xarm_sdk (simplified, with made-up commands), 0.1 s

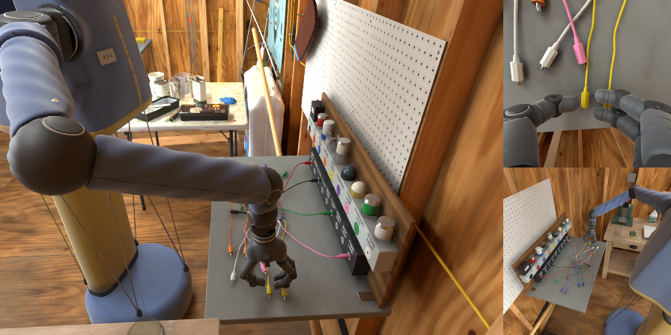R 775 -354 29, 12 -2 -99, 96 27 11, 21, tips 0 -23 158, 15 21 160, -15 22 160. Base. Camera 874 -969 837, -21 81 -54, 97 26 1
arm.set_servo_cartesian([775.2, -354.5, 29.0, 173.9, 2.8, 105.7])
arm.set_gripper_position(119)
arm.move_thumb(0.0, -22.9, 158.5)
arm.move_index(15.2, 20.5, 159.7)
arm.move_middle(-15.2, 21.6, 160.1)
base.move(0.0, 0.0, 0.0)

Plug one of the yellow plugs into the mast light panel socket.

arm.set_servo_cartesian([773.9, -350.9, 12.3, 173.2, 2.7, 105.6])
arm.move_thumb(0.0, -22.2, 158.0)
arm.move_index(15.2, 21.1, 159.8)
arm.move_middle(-15.2, 21.9, 160.0)
